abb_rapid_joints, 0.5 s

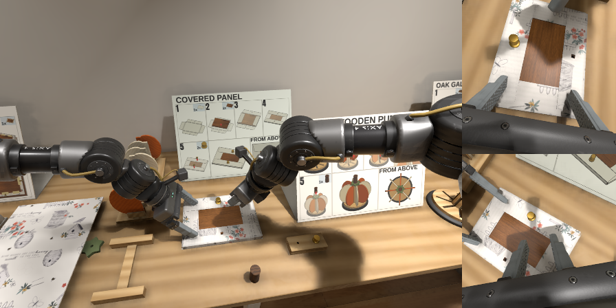R joints 99 9 -107 99 -47 -9 -61, 546 57 74, 26 43 -86, 86 -50 1, 36. L joints 91 50 -109 116 -39 0 -103, 494 179 26, 15 -56 -81, -96 -26 0, 100. Torso joints 650. Base. Camera 134 13 559, 78 12 -62, 15 -99 0
T_ROB_R: MoveAbsJ [98.8,8.9,-106.8,98.8,-47.4,-9.0,-60.9], vmax, fine, tool0;
T_ROB_R: g_MoveTo 35.5;
T_ROB_L: MoveAbsJ [90.5,49.9,-108.6,115.6,-38.5,-0.1,-102.5], vmax, fine, tool0;
T_ROB_L: g_MoveTo 100.1;
Set_torso [650.2];
Set_base [0.0,0.0,0.0];

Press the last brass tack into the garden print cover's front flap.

T_ROB_R: MoveAbsJ [100.1,27.7,-109.3,118.7,-46.6,-13.9,-62.8], vmax, fine, tool0;
T_ROB_L: MoveAbsJ [90.0,49.5,-108.8,115.2,-38.3,-0.9,-102.7], vmax, fine, tool0;
T_ROB_L: g_MoveTo 100.0;
